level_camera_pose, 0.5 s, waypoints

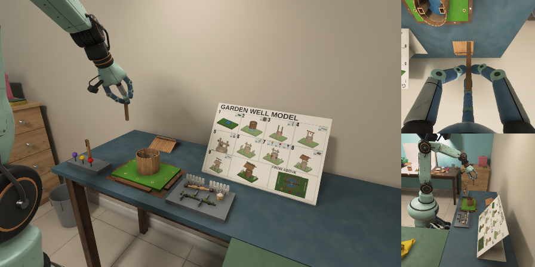R -278 172 741, 20 87 45, -62 -24 74, 17, tips 0 -11 147, 11 7 147, -21 12 147. Base. Camera 454, 2 37 93, 100 -4 0
R431543435520587545438476574017t500500500i500500500m500500500 B500500500

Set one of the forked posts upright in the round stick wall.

R444564424520587545438476575002t500503498i495495497
